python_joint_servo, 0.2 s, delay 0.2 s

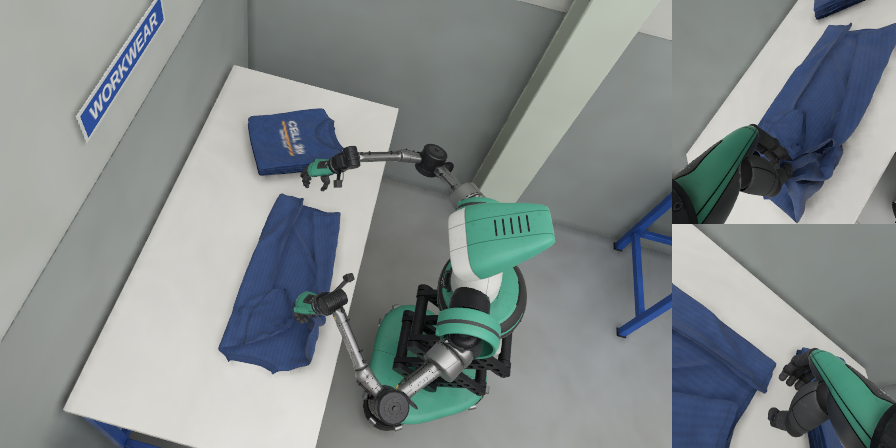R joints 86 52 -61 91 60 -77 35, 638 -264 964, 0 0 -100, 100 -1 0, 41, tips 15 19 124, 21 75 125, 4 74 125, -12 75 122, -28 77 109. L joints 80 56 -47 107 75 -94 21, 518 225 990, -20 9 -98, -91 37 22, 0, tips 17 -46 121, 20 -60 126, 5 -53 124, -13 -51 122, -28 -53 109. Torso joints 192. Base. Camera 477 905 2623, 3 -53 -85, -96 -24 12
right.servo_j([1.501, 0.913, -1.065, 1.592, 1.047, -1.337, 0.609])
right.gripper.move(0.041)
right.move_thumb(0.015, 0.019, 0.124)
right.move_index(0.021, 0.075, 0.125)
right.move_middle(0.004, 0.074, 0.125)
right.move_ring(-0.012, 0.075, 0.122)
right.move_little(-0.028, 0.077, 0.109)
left.servo_j([1.389, 0.975, -0.828, 1.873, 1.312, -1.643, 0.366])
left.gripper.move(0.000)
left.move_thumb(0.017, -0.046, 0.121)
left.move_index(0.020, -0.060, 0.126)
left.move_middle(0.005, -0.053, 0.124)
left.move_ring(-0.013, -0.051, 0.122)
left.move_little(-0.028, -0.053, 0.109)
torso.move(0.192)
base.move(0.000, 0.000, 0.000)

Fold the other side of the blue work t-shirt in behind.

right.move_middle(0.004, 0.075, 0.125)
right.move_ring(-0.013, 0.075, 0.122)
left.servo_j([1.388, 0.959, -0.833, 1.855, 1.286, -1.625, 0.374])
left.move_thumb(0.019, -0.067, 0.110)
left.move_index(0.019, -0.040, 0.118)
left.move_middle(0.005, -0.048, 0.122)
